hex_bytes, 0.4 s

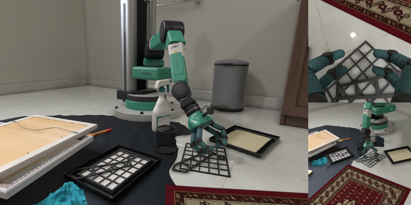R 224 305 619, 45 73 -52, -82 11 -56, 50, tips 18 -34 135, 18 32 131, -18 32 131, -18 -32 132. Camera 367, 0 22 98, 100 -2 0

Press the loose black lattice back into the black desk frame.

72E7EC75951F688CDDAAA8008317F78007AF7DE8007B27E88008517DE
